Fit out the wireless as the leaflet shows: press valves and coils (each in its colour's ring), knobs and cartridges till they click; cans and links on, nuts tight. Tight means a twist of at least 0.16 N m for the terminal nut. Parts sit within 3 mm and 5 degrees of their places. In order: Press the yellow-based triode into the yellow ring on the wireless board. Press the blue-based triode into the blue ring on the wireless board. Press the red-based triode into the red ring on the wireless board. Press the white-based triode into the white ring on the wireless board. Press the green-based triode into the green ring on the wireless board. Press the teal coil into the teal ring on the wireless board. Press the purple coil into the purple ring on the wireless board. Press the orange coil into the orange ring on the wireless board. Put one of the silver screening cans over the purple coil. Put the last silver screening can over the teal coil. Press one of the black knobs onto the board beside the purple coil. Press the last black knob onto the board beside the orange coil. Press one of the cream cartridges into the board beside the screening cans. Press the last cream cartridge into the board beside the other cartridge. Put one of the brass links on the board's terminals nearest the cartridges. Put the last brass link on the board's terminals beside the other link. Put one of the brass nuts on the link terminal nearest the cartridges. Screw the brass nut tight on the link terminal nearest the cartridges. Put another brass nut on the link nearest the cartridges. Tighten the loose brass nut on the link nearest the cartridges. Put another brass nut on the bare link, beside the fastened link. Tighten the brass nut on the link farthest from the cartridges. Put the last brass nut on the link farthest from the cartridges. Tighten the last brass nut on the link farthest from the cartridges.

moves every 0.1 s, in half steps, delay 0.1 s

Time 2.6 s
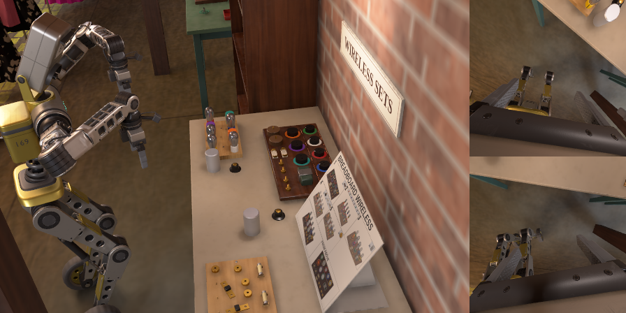C536 R396747594500600500544500410110e354704537 L374730671500600500544500410110e335687731

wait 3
R500502500502502500500
R500506498504504502500
R498506498504504502500e499516494
R498508500504504502500e501520494
R498510500506504503500e499520494
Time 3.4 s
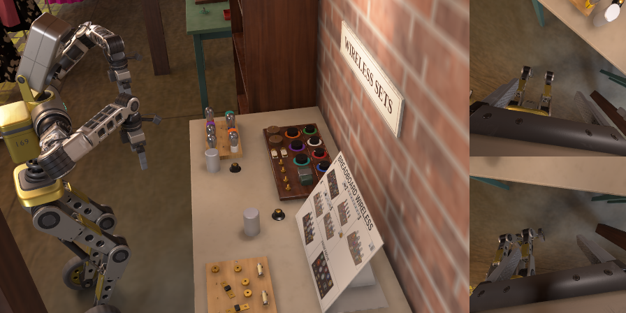C536 R396748594499600503542503409110e353707536 L374730671500600500544500410110e335687731

R498512502508506503500e499524494
R498512504508506503500e501526494
R499514506508504503500e505530495
R499514508508504503500e508532497
R498516514508502503500e510532499
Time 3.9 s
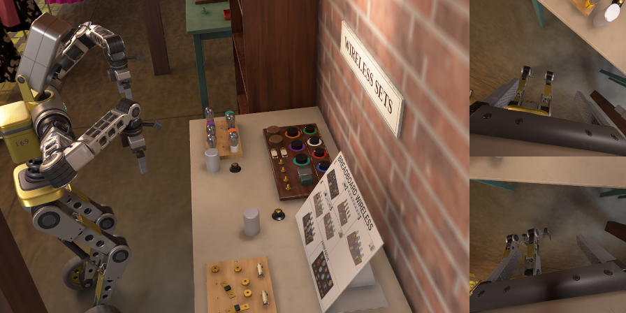C536 R395752595497599511537511408110e354715534 L374730671500600500544500410110e335687731

R498516518509502505500e514532500
R500514520509502505500e516534500
R501514522506500503500e519528504
R499512526506498503500e523522507
R499510528504496504500e525520507
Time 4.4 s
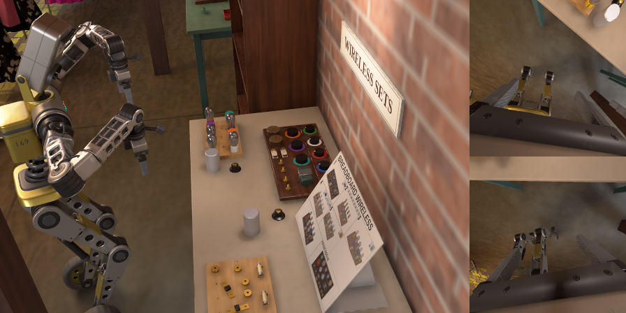C536 R395756601493598518536520409110e359723535 L374730671500600500544500410110e335687731

R500508530502496504500e527518511
R498508530502496502500e530514515
R500506530500494500500e528510515
R501502528498494500500e530506517
R501500524496494498500e528498517 Le498496502
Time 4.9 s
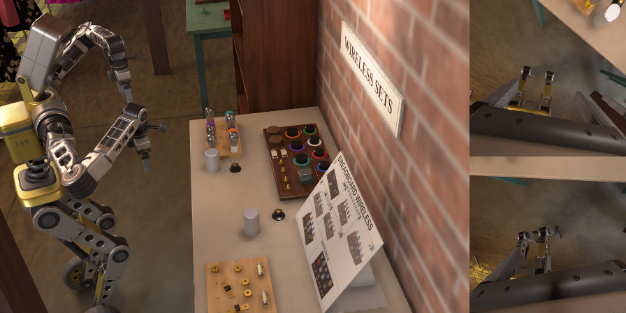C536 R395758610490598519540522411110e367726539 L374730671500600500544500410110e335686731

R501500522496496498500e524490517 Le496498500
R501496522494496497500e524488517
R502496520491496495500e526480519 Le498500500
R504496514489496495500e520480516
R503494508491498495500e516480516
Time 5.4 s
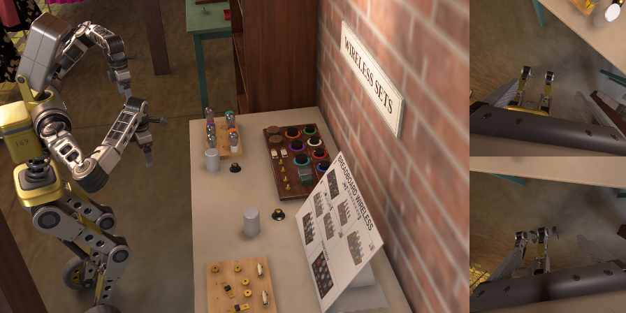C536 R395758615493599512544514411110e373722544 L374730671500600500545500410110e334686730

R505494505491498495500e511478511
R504496504491498495500
R504496502491500495500e507480509
R504494500491502495500
R504492500493502495500e503480506
